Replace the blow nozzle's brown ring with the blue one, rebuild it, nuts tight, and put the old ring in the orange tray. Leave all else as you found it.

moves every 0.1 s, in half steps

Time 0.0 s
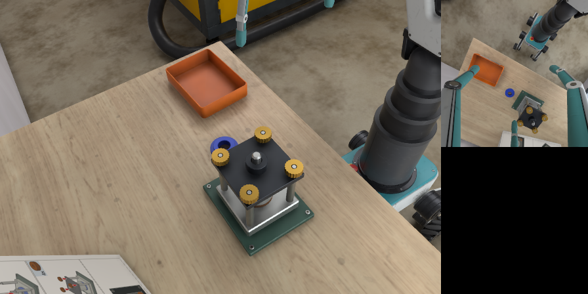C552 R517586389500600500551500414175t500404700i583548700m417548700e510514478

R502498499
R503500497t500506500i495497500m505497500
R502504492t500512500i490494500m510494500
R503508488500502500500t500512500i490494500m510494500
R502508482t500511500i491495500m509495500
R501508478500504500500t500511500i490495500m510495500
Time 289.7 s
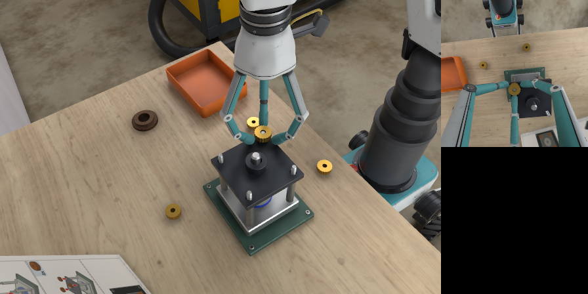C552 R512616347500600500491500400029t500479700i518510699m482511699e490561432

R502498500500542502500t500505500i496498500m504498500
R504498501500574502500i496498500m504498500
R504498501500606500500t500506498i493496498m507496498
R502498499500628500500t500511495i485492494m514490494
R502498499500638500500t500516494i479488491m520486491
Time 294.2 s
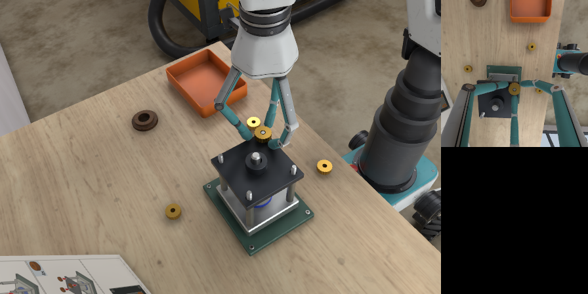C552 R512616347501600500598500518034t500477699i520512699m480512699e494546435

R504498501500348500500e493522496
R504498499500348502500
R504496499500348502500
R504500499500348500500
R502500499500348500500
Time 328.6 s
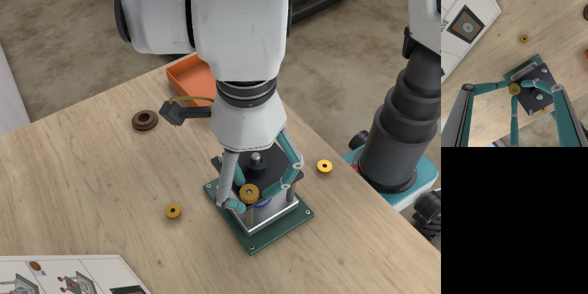C552 R506616320500600500542500591035t500476699i521512699m479512700e503555409

R502498500500342500500
R502498499500342500500
R502498499500340500500
R504498499500340500500
R504498501500340500500
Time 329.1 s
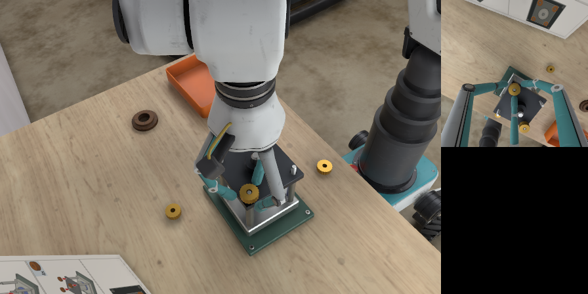C552 R506616320500600500437500578035t500476699i521512699m479512700e503557408

R504498501500340500500
R502498500500340500500
R502498499500340500500
R502498499500340500500
R504498499500342500500
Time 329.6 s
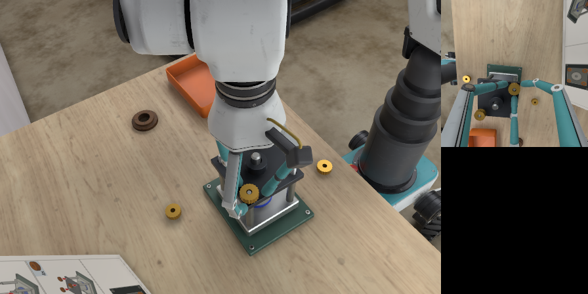C552 R505616320500600500403500477035t500476699i521512699m479512700e503558408

R504498501500342500500
R504498501500340500500
R502498500500348500500
R502498499500390500500
R502498499500438500500
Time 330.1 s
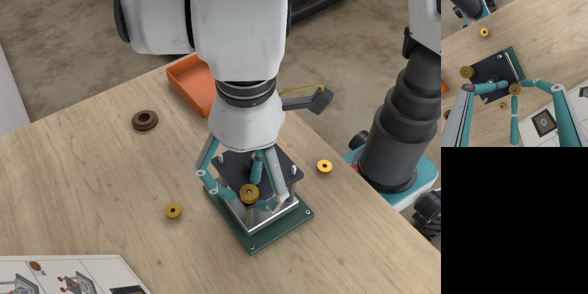C552 R505616320500600500464500407035t500476699i521512699m479512700e503559408

hold
hold
hold
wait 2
R504498499500504500500t500504500i496498500m505497499
R504498501500510500500
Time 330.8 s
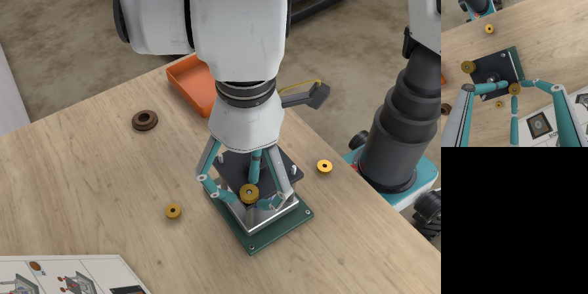C552 R506616320500600500470500405034t500477699i520511699m480511700e503559408

R504498501500524500500t500504500
R502498500500540500500t500504500i497498500m504498500
R502498499500574500500t500504500i497498500
R502498499500606500500t500499500i500501500m499500500
R504498499500630500500t500505498i492497497m506495497
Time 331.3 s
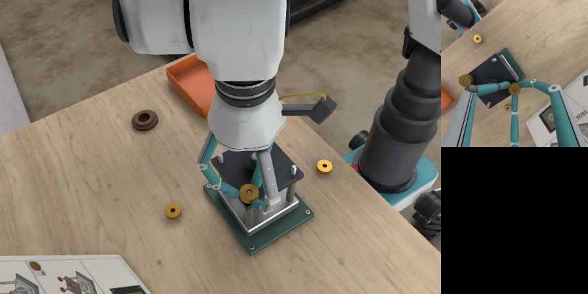C552 R506616320500600500438500422025t500481700i517509699m484510700e503559408

R502500499500640500500t500512496i485493495m514490495
R502498500500642500500t500517494i479489492m520487492
R502498500500644500500
R504498501502644500500t500513496i484492494m516489494
R502498500502646500500t500510497i487494496m512490495
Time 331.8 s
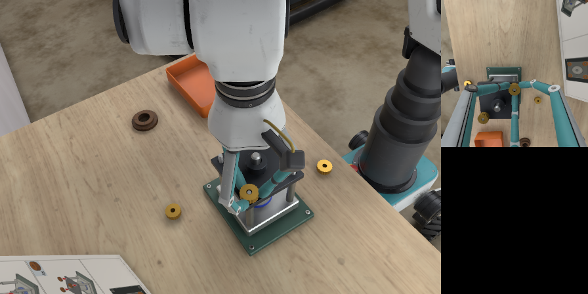C552 R506616320500600500400500509022t500483698i515508698m485510699e503558408

R502498500502646500500
R502498500500646502500i486495496e501488502
R504498501500644502500
R504498501500644502500
R502498499500644500500
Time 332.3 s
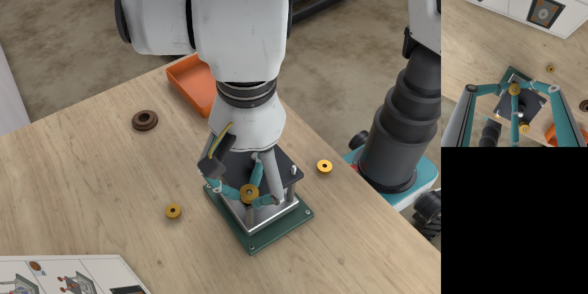C552 R506616320500600500455500589022t500483698i516508699m485509699e503556409

R502498499500646500500
R502498499500646500500
R504498501500646500500
R504498501500644500500
R504498501500644500500
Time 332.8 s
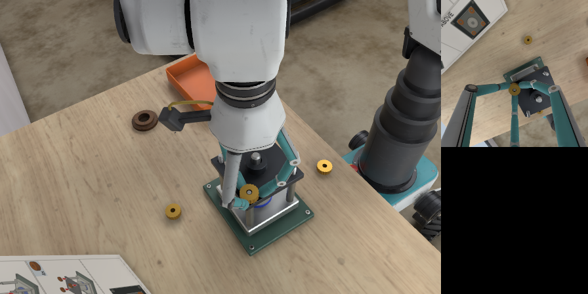C552 R505617320500600500552500585022t500483698i515509699m485509699e503555409

R504498499500644500500
R504498499500644500500
R502498499500646500500
R502498499500646500500
R502498499500646500500
